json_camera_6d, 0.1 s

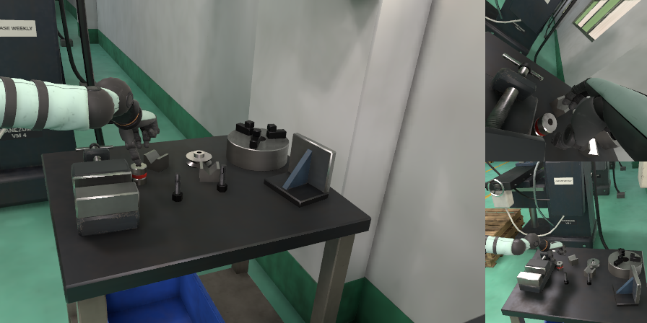R -249 -24 1056, 11 80 59, -4 -59 81, 56, tips 15 11 125, 24 82 125, 5 82 125, -11 40 66, -27 37 59. Base. Camera 1291, 8 -91 -42
{"arm": {"position": [-0.249, -0.024, 1.056], "rotation": [-0.993, 0.110, 0.031, -0.040, -0.589, 0.807], "gripper": 0.056, "thumb": [0.015, 0.011, 0.125], "index": [0.024, 0.082, 0.125], "middle": [0.005, 0.082, 0.125], "ring": [-0.011, 0.040, 0.066], "little": [-0.027, 0.037, 0.059]}, "base": [0.000, 0.000, 0.000]}

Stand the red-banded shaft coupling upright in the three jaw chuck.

{"arm": {"position": [-0.255, -0.021, 1.056], "rotation": [-0.973, 0.211, -0.091, -0.195, -0.554, 0.809], "gripper": 0.056, "thumb": [0.015, 0.011, 0.125], "index": [0.024, 0.082, 0.125], "middle": [0.005, 0.082, 0.125], "ring": [-0.011, 0.040, 0.066], "little": [-0.027, 0.038, 0.060]}, "base": [0.000, 0.000, 0.000]}
